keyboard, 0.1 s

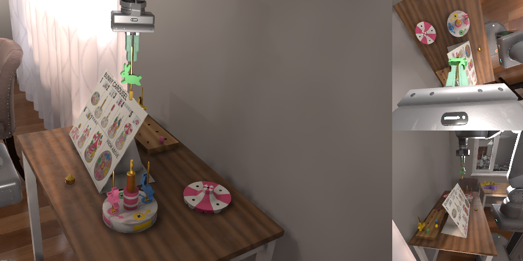R -148 326 1073, 0 100 0, -95 0 -30, 5. Base. Camera 1570, 5 45 89, 99 -10 0

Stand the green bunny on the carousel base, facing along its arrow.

> a1 f6 s24 q4 x5
